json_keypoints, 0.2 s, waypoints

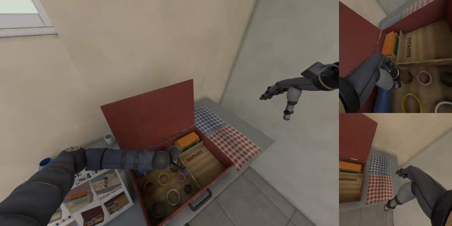R 449 -414 469, 0 0 -100, 100 0 0, 96, tips 15 -12 123, 21 106 124, 4 106 125, -13 107 122, -28 104 102. L 428 -48 96, 0 0 -100, -85 53 0, 23, tips 15 -20 124, 15 -70 125, 6 -45 63, -10 -43 56, -22 -42 51. Base. Head -3 42. Camera 134 -4 733, 75 -4 -67, -5 -100 0
{"right": {"points": [449.0, -414.0, 589.0, 391.1, -414.0, 468.9, 507.1, -413.9, 469.0], "thumb": [14.9, -12.1, 123.1], "index": [21.1, 105.7, 124.2], "middle": [3.9, 106.3, 125.3], "ring": [-12.5, 106.7, 121.6], "little": [-28.2, 104.4, 102.2]}, "left": {"points": [428.1, -48.1, 215.6, 410.3, -36.8, 95.6, 446.4, -59.4, 95.7], "thumb": [14.6, -19.8, 124.2], "index": [14.6, -70.2, 125.3], "middle": [6.5, -44.6, 62.9], "ring": [-10.5, -42.7, 55.6], "little": [-21.9, -41.6, 51.0]}, "base": [0.0, 0.0, 0.000], "head": [-0.048, 0.729]}

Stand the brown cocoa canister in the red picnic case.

{"right": {"points": [448.7, -413.8, 589.1, 390.9, -413.9, 469.0, 506.9, -413.8, 469.2], "thumb": [14.9, -12.0, 123.1]}, "left": {"points": [429.1, -49.3, 213.5, 417.7, -42.0, 93.5, 441.1, -56.6, 93.5], "thumb": [16.7, -41.9, 119.1], "index": [17.9, -48.3, 119.2], "middle": [6.5, -44.6, 62.8], "ring": [-10.7, -43.0, 55.2], "little": [-21.5, -41.5, 51.0]}}
